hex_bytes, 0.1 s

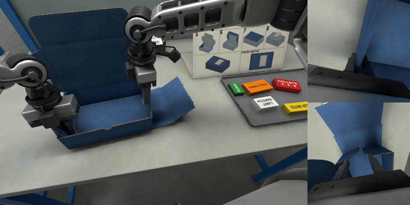R -30 351 340, 0 100 1, 26 1 -97, 57. L -249 404 215, 8 98 -21, 97 -3 26, 21. Base. Head -18 50. Camera 435, 0 76 64, 100 0 0

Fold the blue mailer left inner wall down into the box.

80080080080080080079E8047EE8007F47FF802E40800800800800800
